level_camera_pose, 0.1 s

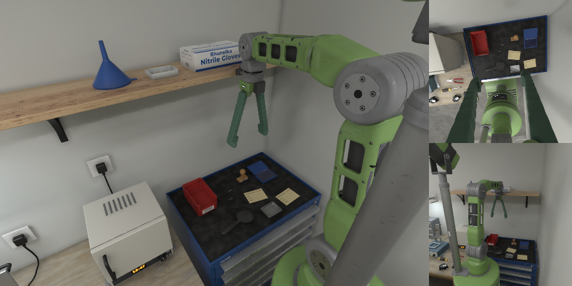R 112 458 727, -1 100 1, 85 0 53, 127. Camera 902, -2 55 83, 100 3 0
R528615432499600501585500553127

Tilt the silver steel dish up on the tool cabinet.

R534626431498600503585500553124
